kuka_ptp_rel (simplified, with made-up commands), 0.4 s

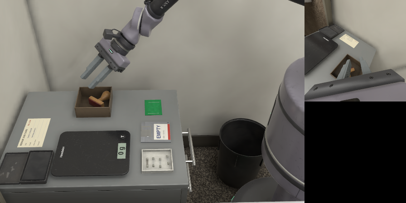R joints -13 73 66 70 39 21, 681 297 114, 34 64 -69, 91 -6 40, 32. Torso joints 37. Camera -54 767 757, 52 -55 -66, -72 -69 0

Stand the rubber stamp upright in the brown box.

PTP_REL {A1 -3.31, A2 2.18, A3 -10.03, A4 -33.27, A5 -0.46, A6 -0.16}
